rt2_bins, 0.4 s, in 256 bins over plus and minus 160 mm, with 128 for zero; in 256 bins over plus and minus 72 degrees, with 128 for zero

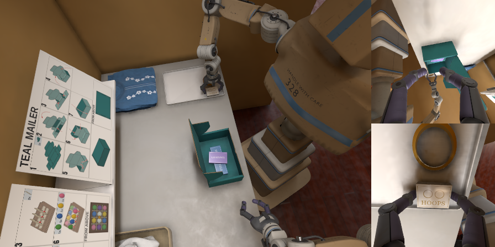R 189 -443 819, -1 0 -100, -92 39 1, 66, tips 0 -40 146, 0 42 146. L 430 167 978, -13 -70 -70, 92 -34 17, 26, tips 0 21 146, 0 -21 147. Base. Camera 643 197 1942, -17 -43 -89, -85 52 -9

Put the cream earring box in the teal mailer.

0 133 140 160 129 127 128 155 128 132 127 128 124 127 128 128 128 128 128 128 203 128 128 128 128 128 128 128 128 128
